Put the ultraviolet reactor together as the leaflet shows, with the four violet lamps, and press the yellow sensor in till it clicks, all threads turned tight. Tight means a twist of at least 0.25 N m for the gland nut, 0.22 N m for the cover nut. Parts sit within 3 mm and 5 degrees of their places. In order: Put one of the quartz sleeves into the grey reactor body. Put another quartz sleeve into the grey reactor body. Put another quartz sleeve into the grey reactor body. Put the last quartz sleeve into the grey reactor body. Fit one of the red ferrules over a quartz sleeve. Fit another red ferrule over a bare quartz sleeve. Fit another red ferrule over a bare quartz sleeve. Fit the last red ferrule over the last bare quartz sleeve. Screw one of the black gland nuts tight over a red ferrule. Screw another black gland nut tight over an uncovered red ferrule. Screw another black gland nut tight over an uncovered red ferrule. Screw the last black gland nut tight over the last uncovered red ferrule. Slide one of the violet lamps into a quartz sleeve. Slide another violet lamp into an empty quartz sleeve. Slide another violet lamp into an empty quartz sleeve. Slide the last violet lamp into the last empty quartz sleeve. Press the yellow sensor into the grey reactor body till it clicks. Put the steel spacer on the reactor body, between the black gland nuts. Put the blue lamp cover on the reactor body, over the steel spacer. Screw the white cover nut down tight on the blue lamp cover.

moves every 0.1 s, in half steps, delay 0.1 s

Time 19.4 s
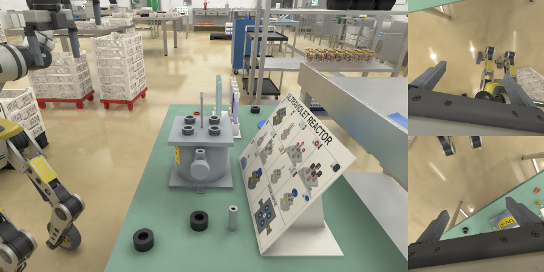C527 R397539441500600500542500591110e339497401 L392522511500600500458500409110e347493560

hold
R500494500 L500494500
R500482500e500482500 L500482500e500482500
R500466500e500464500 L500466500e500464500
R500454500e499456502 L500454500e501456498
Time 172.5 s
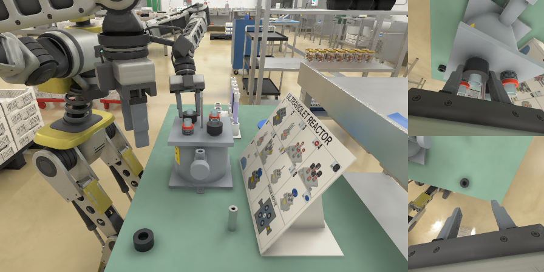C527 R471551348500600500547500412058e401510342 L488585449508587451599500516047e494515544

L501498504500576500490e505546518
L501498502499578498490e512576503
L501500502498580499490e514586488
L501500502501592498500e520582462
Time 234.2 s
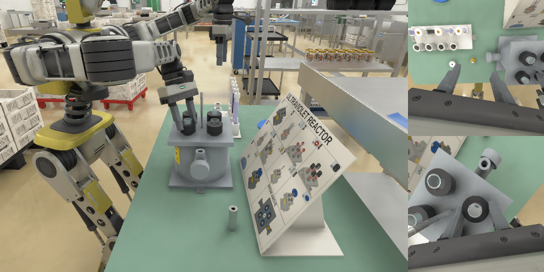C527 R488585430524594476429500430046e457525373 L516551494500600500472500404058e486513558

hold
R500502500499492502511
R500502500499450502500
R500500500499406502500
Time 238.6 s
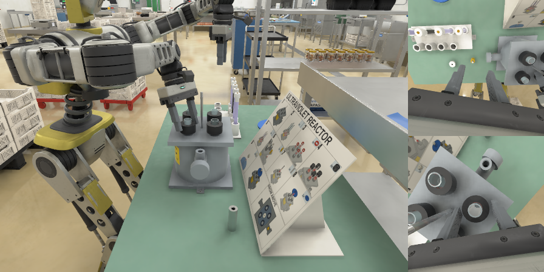C527 R488585430525594477433500426058e457526373 L516551494500600500472500404042e486513558

R500456500 L523508515500506500500
R497450495 L540532527500512500500
R496458486 L558562538500520500500
R486462462 L562580544500526500500
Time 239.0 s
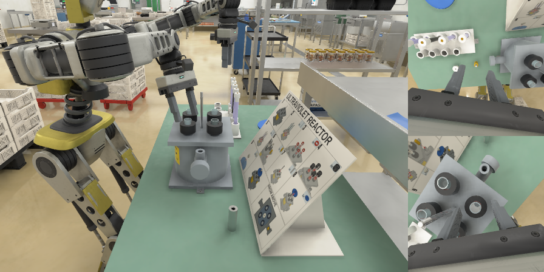C527 R487578430526594477433500426058e456523372 L520554498500600500467500406042e486515559

R474460434 L559586540500526500500
R464460410 L540578527501520498500
R459460400501500502500e409488419 L519564512501514498500
R457462398506500508500e396494421 L507540506
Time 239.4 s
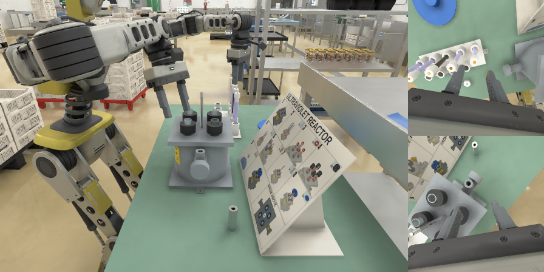C527 R481568413525594477433500426058e445520360 L533574506500600500450500414042e487523561

R455462399512500514500 L501514502
R453464398517500520500
R453464398518500522500
R454464403518500522500
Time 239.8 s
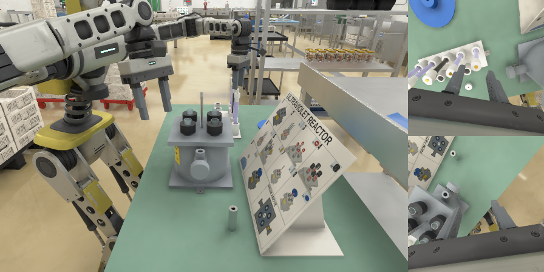C527 R471559391515598487433500426058e421521345 L533577506500600500448500414042e487525562

R457464406517500522500
R465470423514500517500
R475478444507502511500
R486488469503502505500
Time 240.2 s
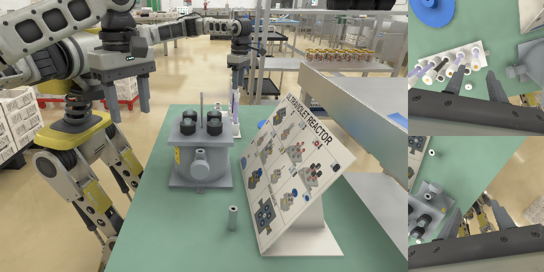C527 R463553374502600499433501426058e404524340 L533577506500600500448500414042e487525562

hold
R501500498
hold
L500502500
L500516500
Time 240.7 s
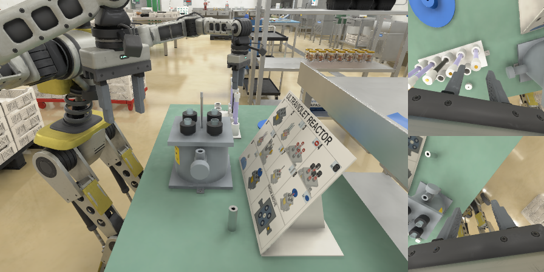C527 R461551370500600500433500426058e402525339 L533577506500600500448500414042e487525562

L501536498
L502544499
L502540501500502500500
L500524500
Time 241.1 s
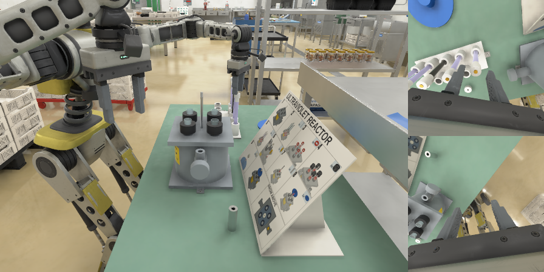C527 R461551370500600500433500426058e402525339 L533583506500600500448500414042e487528562

hold
L500502500
hold
L500500500500500500460
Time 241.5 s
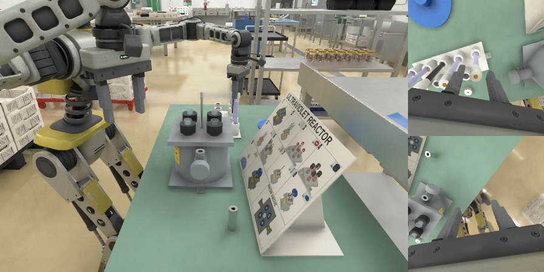C527 R461551370500600500433500426058e402525339 L533587506500600500448500415042e487529562

L500498500500500500460
L500498500500500500462
hold
hold
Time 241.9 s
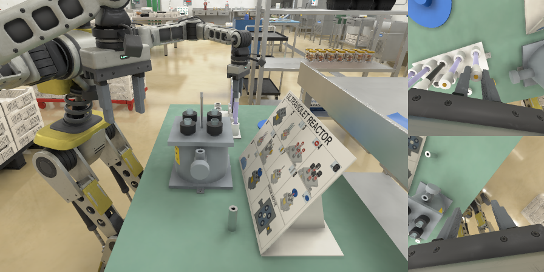C527 R461551370500600500433500426058e402525339 L533587506500600500448500415022e487529562

L500482500
L500460500
L500446500e496474501
L500442500
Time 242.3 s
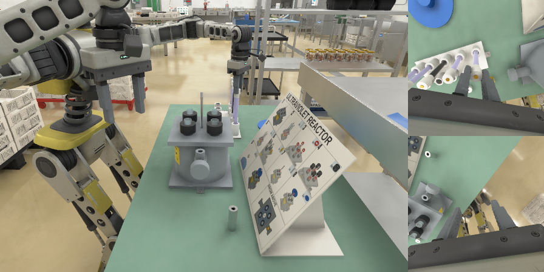C527 R461551370500600500433500426058e402525339 L533581506500600500448500415022e487527562

L500442500
L498440499
L492426493
L483408487
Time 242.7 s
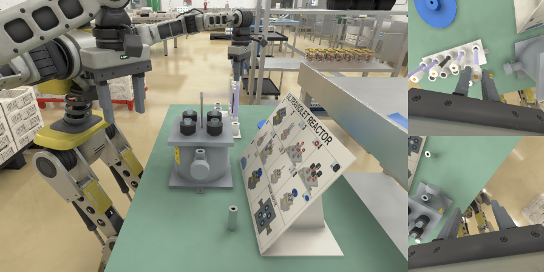C527 R461551370500600500433500426058e402525339 L533569506500600500448500415022e487522561

L466404473
L447408459
L432420447e499454477
L424432440500498500500
